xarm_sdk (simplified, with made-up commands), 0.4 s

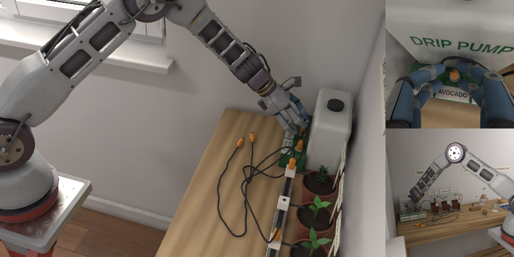R 763 -601 88, 12 -70 -71, -99 -16 0, 16, tips 18 -14 144, 18 18 147, -18 22 146, -18 -21 147. Base. Camera -198 -598 809, 73 25 -63, 33 -94 0
arm.set_servo_cartesian([762.5, -600.5, 87.8, -179.7, -45.0, -80.8])
arm.set_gripper_position(111)
arm.move_thumb(17.8, -14.1, 143.9)
arm.move_index(18.4, 18.4, 146.7)
arm.move_middle(-18.4, 21.9, 146.1)
arm.move_ring(-18.4, -20.9, 146.5)
base.move(0.0, 0.0, 0.0)

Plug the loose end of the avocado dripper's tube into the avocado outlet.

arm.set_servo_cartesian([768.1, -600.2, 87.2, -179.9, -45.0, -80.1])
arm.set_gripper_position(458)
arm.move_thumb(18.3, -66.1, 146.8)
arm.move_index(18.4, 19.0, 147.1)
arm.move_middle(-18.4, 22.3, 146.6)
arm.move_ring(-18.4, -21.0, 146.4)
base.move(0.4, 0.0, 0.1)
